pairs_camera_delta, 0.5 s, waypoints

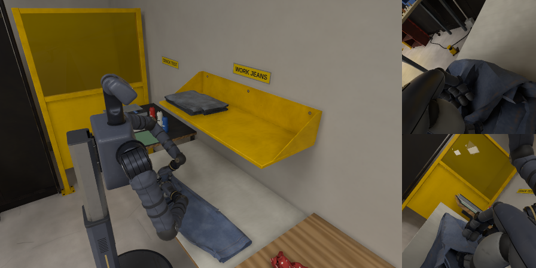R -243 357 1571, -43 37 83, -42 -89 19, 24, tips 15 27 124, 21 65 125, 4 67 125, -13 65 121, -27 68 109. L -243 311 1698, -6 89 46, 99 12 -10, 34, tips 15 -21 124, 21 -71 125, 4 -70 126, -12 -71 122, -27 -74 109. Base. Camera 1832, 1 -89 -45

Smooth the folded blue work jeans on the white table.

R: position x=-1 y=+0 z=+1 grip=-16 thumb thumb_x=+0 thumb_y=+7 thumb_z=+0 index index_x=+0 index_y=-11 index_z=+0 middle middle_x=+0 middle_y=-8 middle_z=+0 ring ring_x=+0 ring_y=-10 ring_z=+0 little little_x=+0 little_y=-11 little_z=+0 | L: position x=+1 y=+1 z=+1 grip=-17 thumb thumb_x=+0 thumb_y=-8 thumb_z=+0 index index_x=+0 index_y=+8 index_z=+0 middle middle_x=+0 middle_y=+11 middle_z=+0 ring ring_x=+0 ring_y=+11 ring_z=+0 little little_x=+0 little_y=+10 little_z=+0 | base forward=+0 left=+0 turn_left=+0.0
